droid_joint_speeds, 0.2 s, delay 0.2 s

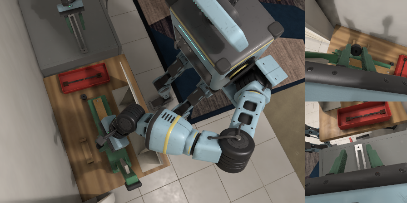R joints 64 84 -64 91 -46 64 -92, 417 -431 123, 14 70 -70, 98 -20 0, 48. L joints 139 26 -120 96 -97 57 67, 608 127 291, 54 -4 -84, -10 -99 -2, 25. Torso joints 464. Base. Camera 637 288 1264, -27 -19 -94, -83 55 12

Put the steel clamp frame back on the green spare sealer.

[0.03, -0.27, -0.45, -0.39, 0.13, -0.17, -0.43, 0.57, -0.03, 0.00, -0.01, 0.00, -0.01, -0.02, 0.01, 1.00, 0.007, 0.000, 0.000, 0.00]
